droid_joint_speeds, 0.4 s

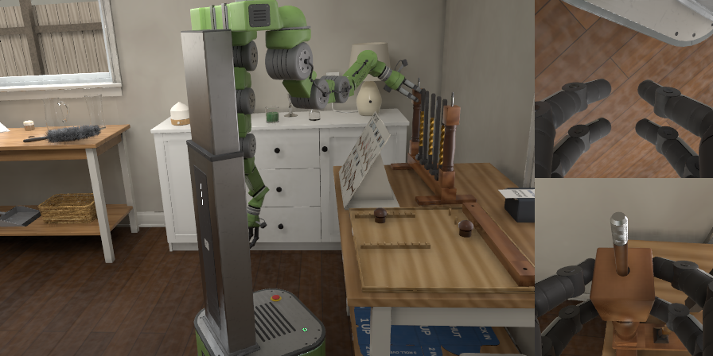R joints -30 46 29 35 110 89 -63, 781 17 1076, 75 -34 -57, -42 -91 0, 36, tips 19 -25 145, 18 26 146, -18 26 146, -18 -26 145. L joints 49 -15 1 56 144 68 144, 74 287 459, -36 -2 -93, -88 -33 34, 20, tips 18 18 146, 18 -18 146, -18 -18 146, -18 18 146. Torso joints 694. Base. Camera -607 -1516 1402, 39 87 -31, 90 -43 -5

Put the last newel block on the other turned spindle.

[0.00, 0.00, 0.00, 0.00, 0.00, 0.00, 0.00, 0.63, 0.000, -0.056, 0.014, 0.000, 0.075, 0.023, 0.000, 0.074, 0.021, 0.000, -0.074, 0.022, 0.00, 0.00, 0.00, 0.00, 0.00, 0.00, 0.00, 0.84, 0.000, 0.000, 0.000, 0.000, 0.000, 0.000, 0.000, 0.000, 0.000, 0.000, 0.000, 0.000, 0.000, 0.000, 0.000, 0.000]
